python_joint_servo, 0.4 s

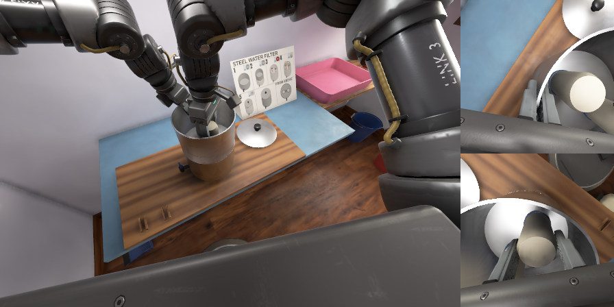R joints 121 2 -106 99 -70 28 124, 473 -15 262, 0 0 -100, -89 45 0, 51. L joints 117 15 -112 93 -55 15 -58, 595 56 253, 21 -27 -94, -77 -64 1, 4. Torso joints 720. Base. Camera 122 -13 607, 58 -11 -81, -19 -98 0
right.servo_j([2.110, 0.035, -1.854, 1.723, -1.229, 0.492, 2.162])
right.gripper.move(0.051)
left.servo_j([2.035, 0.262, -1.961, 1.620, -0.962, 0.268, -1.006])
left.gripper.move(0.004)
torso.move(0.720)
base.move(0.000, 0.000, 0.000)

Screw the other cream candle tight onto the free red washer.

right.servo_j([2.105, 0.035, -1.852, 1.725, -1.232, 0.484, 2.321])
right.gripper.move(0.064)
left.servo_j([2.035, 0.260, -1.960, 1.618, -0.963, 0.265, -1.001])
left.gripper.move(0.000)
